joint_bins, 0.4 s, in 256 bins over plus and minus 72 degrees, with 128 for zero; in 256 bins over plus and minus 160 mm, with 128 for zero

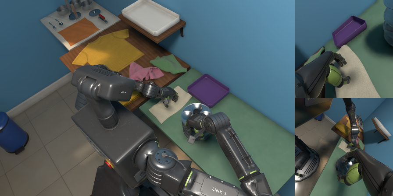R joints 70 73 -62 141 101 -64 -15, 280 -155 223, -1 -1 -100, 16 99 -1, 41, tips 15 19 124, 24 75 125, 6 74 126, -10 40 66, -21 39 60. L joints 50 50 -82 119 21 -69 75, 433 166 17, 0 0 -100, -100 6 0, 41, tips 15 -19 124, 24 -75 125, 6 -75 125, -10 -40 66, -22 -39 60. Torso joints 442. Base. Camera -121 -529 1182, 33 55 -77, 72 -67 -18

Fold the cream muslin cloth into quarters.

128 128 128 128 128 128 128 108 128 128 128 128 128 128 128 128 128 128 128 128 128 128 128 127 128 128 127 127 129 128 108 128 128 128 128 129 129 128 129 128 128 128 128 128 128 128 128 128 128 128
